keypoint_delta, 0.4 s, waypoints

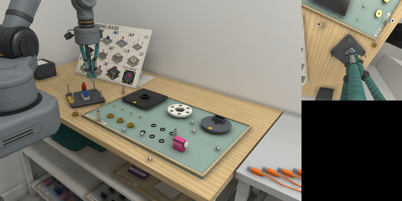R -249 391 1065, 1 100 -1, 44 -1 -90, 12. Camera 1319, 0 43 90, 100 -1 0

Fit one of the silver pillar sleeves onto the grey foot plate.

R488497589505499492494499513
